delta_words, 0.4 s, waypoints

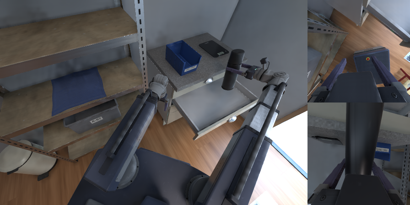R 501 518 635, -56 28 78, -81 1 -59, 73. L 34 688 435, 0 100 -1, 91 0 -42, 80. Camera 1438, 0 83 56, 100 0 0

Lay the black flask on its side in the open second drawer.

R left 9 down 84 near 36 tipnear 16 ccw 17 tipright 17 close 10 L right 0
